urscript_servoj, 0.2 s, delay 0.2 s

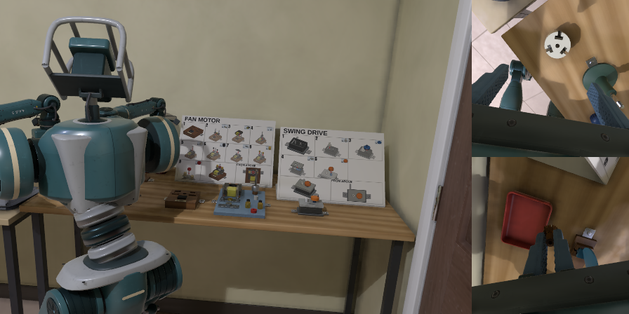R joints 95 -12 87 84 -95 -92 33, 471 -469 929, 1 -5 -100, -97 26 -2, 11. L joints 98 15 -82 96 -81 99 -98, 411 0 965, 0 0 -100, 0 -100 0, 110. Torso joints 304. Base. Camera -1055 435 1390, 72 -64 -26, -66 -75 5
servoj([1.6652, -0.2166, 1.5145, 1.4574, -1.6654, -1.6071, 0.5842]) # right
rq_move(230) # right
servoj([1.7127, 0.2631, -1.4389, 1.6782, -1.4154, 1.7219, -1.7051]) # left
rq_move(0) # left
set_torso([0.304])
set_base([0.000, 0.000, 0.0000])

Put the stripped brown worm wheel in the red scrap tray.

servoj([1.5915, -0.1412, 1.5534, 1.2350, -1.6169, -1.5020, 0.7386]) # right
rq_move(255) # right
servoj([1.7107, 0.2638, -1.4404, 1.6795, -1.4170, 1.7203, -1.7048]) # left
set_torso([0.306])
set_base([0.000, 0.000, -0.0002])
